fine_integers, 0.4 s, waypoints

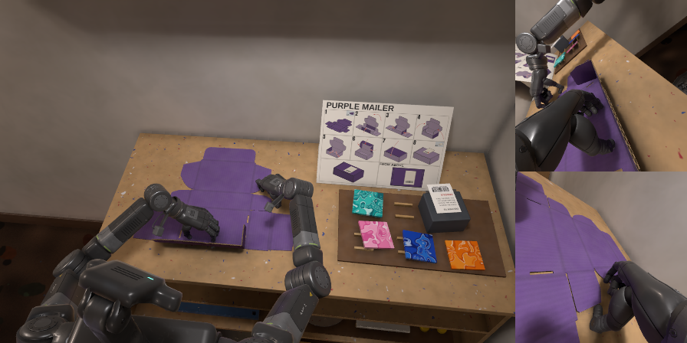R 680 -169 2, 13 13 -98, 68 71 18, 28, tips 15 17 107, 16 77 107, 6 43 75, -10 40 66, -21 39 60. L 493 32 17, 0 0 -100, -4 100 0, 62, tips 15 -9 124, 21 -88 125, 3 -85 125, -13 -86 121, -27 -88 109. Base. Camera -199 -300 1241, 62 11 -77, 12 -99 -5
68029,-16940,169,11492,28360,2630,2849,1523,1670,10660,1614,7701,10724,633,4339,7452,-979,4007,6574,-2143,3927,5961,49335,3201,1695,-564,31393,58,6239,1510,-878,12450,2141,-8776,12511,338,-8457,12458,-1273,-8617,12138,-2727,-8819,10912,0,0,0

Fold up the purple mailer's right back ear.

68074,-16165,262,11487,28374,2653,2859,1723,1721,10676,1588,7627,10716,634,4333,7454,-984,3999,6531,-2082,3934,5900,49172,3517,442,-538,31486,401,5889,1512,-1052,12447,2141,-8433,12601,398,-8396,12547,-1289,-8619,12117,-2719,-8818,10912,-1,-7,-4
